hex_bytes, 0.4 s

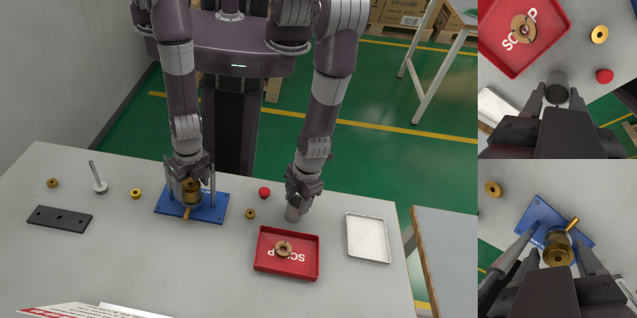R -97 691 564, 0 100 1, -77 0 -63, 74. L 194 712 538, 0 100 0, -50 0 87, 49. Base. Camera 1596, 3 71 70, 100 -5 0

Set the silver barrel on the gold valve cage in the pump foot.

80580470280080080035F80D8017257EE7FC803960800800800
